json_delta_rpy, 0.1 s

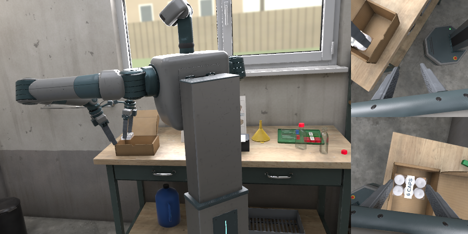R 666 133 122, 10 17 -98, 82 -57 -1, 91. L 485 266 161, 1 -34 -94, -100 -3 0, 60. Base. Camera -1075 592 690, 88 -40 -26, -43 -90 -8

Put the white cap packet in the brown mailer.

{"right": {"grip": 0.63}}
